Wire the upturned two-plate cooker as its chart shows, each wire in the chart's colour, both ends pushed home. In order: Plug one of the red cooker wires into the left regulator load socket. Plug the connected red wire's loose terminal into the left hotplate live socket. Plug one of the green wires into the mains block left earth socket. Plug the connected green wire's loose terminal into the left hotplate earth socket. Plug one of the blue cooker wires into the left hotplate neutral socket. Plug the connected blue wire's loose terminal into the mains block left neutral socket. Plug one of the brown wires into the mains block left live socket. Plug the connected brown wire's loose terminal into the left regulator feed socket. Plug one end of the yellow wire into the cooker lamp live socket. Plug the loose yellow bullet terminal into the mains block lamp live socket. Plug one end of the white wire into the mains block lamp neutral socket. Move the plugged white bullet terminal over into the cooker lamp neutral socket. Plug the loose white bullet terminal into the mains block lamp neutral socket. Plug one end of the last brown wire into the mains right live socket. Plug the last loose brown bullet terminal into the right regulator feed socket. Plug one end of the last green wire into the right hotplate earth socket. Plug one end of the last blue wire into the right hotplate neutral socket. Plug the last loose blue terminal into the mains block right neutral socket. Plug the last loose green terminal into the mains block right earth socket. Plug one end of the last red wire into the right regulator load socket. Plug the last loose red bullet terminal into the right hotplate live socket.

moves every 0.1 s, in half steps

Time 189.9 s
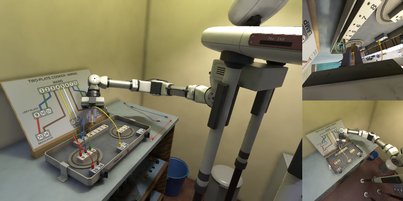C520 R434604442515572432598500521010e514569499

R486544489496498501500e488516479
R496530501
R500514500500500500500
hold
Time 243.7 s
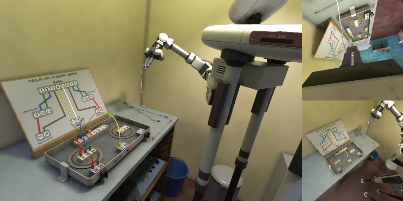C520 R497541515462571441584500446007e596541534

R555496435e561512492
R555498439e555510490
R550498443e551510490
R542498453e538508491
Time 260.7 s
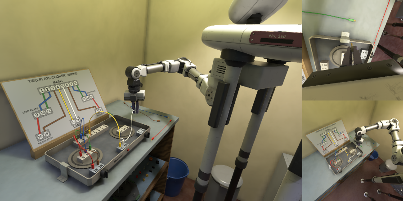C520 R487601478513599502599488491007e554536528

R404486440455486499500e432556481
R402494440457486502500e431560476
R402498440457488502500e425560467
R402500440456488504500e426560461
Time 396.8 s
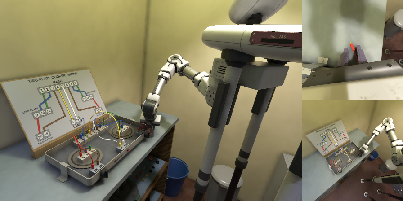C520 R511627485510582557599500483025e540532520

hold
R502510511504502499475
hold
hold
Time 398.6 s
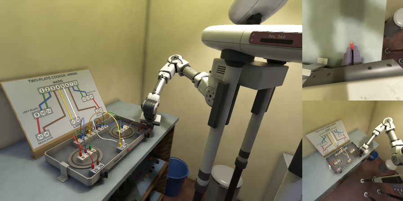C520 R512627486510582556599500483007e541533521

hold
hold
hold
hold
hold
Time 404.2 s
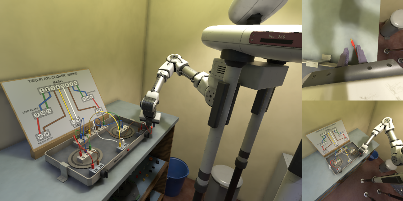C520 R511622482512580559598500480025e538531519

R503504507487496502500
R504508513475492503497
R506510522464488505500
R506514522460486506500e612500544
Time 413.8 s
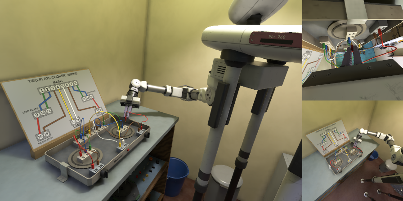C520 R474606467489560420599502487007e569584529

R497526495
R500512498
hold
hold
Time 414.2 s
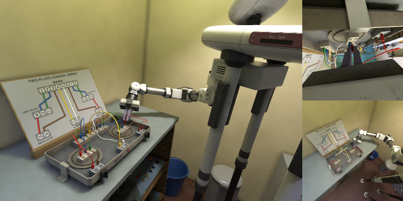C520 R474610466489559420599502487007e569585529

hold
R500502500
R500506500
R500512500
R500514500
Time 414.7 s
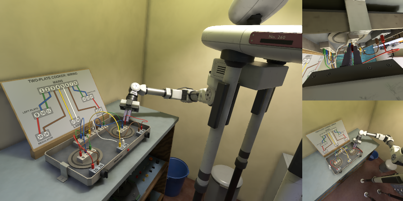C520 R474611466489559420599502487007e569586529

R500514500
R500512500
R500512500
R500516500
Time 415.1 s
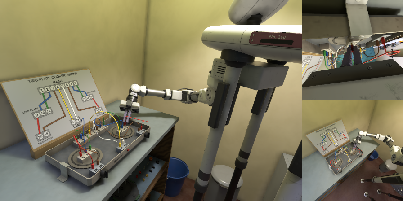C520 R474613466488559420599502487007e569587528

R500518500
R500522500
R500524500
R500524500
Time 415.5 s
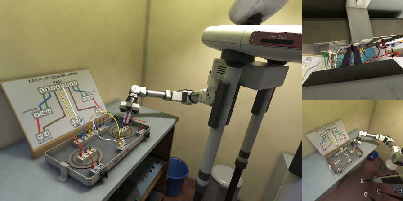C520 R474614466488558419599502487007e569589528

R500526500
R500532500
R500502502502500498500
hold
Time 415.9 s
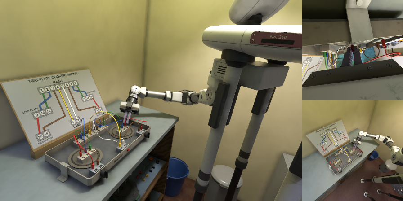C520 R474614466488557419599502487008e569590527

hold
hold
hold
R500502502
R500500502504500499500
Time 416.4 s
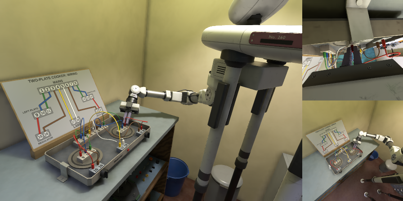C520 R474614466488558419599502487007e569589527

R500498502
R500496502
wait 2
R500500500
hold
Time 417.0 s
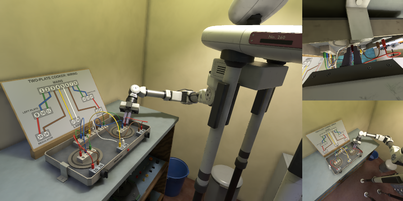C520 R474614466489560421599501487007e569588528

hold
hold
R500500500500500500510
R500500500500500500509
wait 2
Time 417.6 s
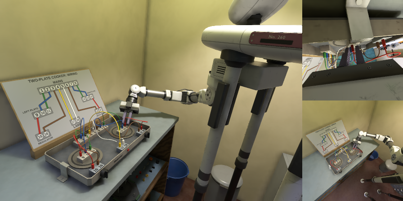C520 R474614466489560421599501487017e569588528

R501494504
R503476515
R503458527502500500500
R501450537506500499500
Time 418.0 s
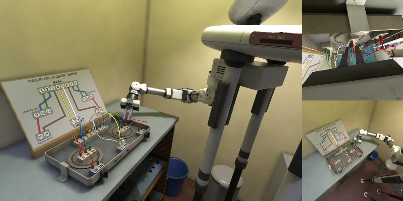C520 R474609470488560421599502487016e569586528

R499450545511500498500e495452515
R495446558517500497500e490434518
R492440572523500496500e488422518
R490434582527500495500e483414515
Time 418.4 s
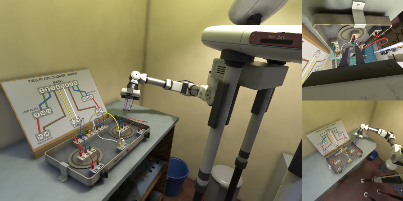C520 R473598482490570430599501487016e568575532

R489432588529500496540e482412511
R487430589531500496540e476410506
R487432585529500496540e477412502
R489436577527500495540
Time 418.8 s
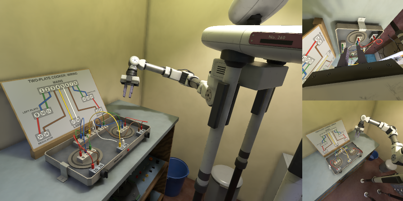C520 R471584499492583445599501487032e564557533

R491446567523500496540
R492458551519500498540
R495474536515500499540
R497488518508500500540
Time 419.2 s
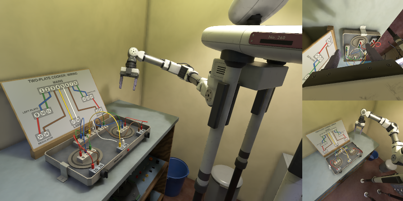C520 R469576509494589456599501487083e560547532

R499496506502500498534
hold
R500502500500500500500
hold
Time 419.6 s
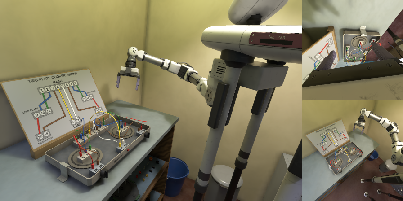C520 R469576509494590456599500487110e560546532

hold
hold
hold
hold
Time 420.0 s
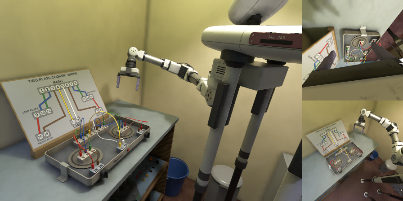C520 R469576509494590456599501487110e560546532

hold
hold
hold
hold
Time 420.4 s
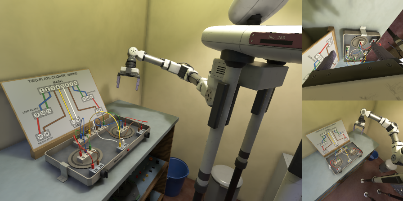C520 R469576509494590456599501487110e560546532

done
